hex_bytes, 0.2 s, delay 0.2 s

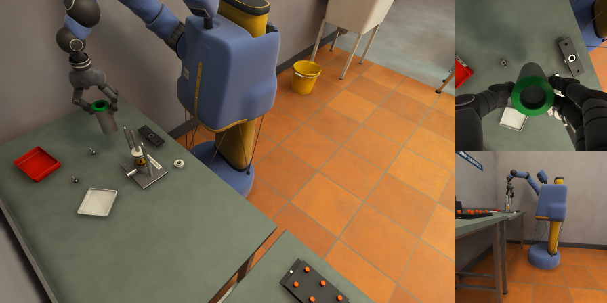R -449 658 768, 1 100 1, 97 -1 22, 48, tips 0 -35 176, 15 35 178, -15 36 178. Base. Camera 1697, 3 76 65, 100 -4 0

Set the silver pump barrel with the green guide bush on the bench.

7F67F6A13800800800C7B800800800800800800800800800800800800
